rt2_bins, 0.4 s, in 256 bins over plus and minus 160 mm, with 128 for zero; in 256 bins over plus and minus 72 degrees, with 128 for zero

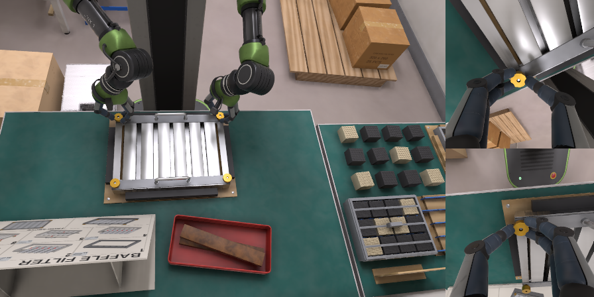R 266 -152 54, 1 1 -100, -2 100 1, 14, tips 0 -16 144, 12 16 146, -12 15 146. L 260 159 54, 2 1 -100, -57 -82 -2, 14, tips 0 16 144, 12 -15 146, -12 -14 146. Base. Camera 787 3 877, -44 16 -88, 9 99 14

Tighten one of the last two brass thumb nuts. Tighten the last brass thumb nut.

0 127 129 128 132 127 45 255 128 128 128 128 128 128 128 128 128 128 129 128 130 125 45 255 128 128 128 128 128 128 128 128 128 128 128 128
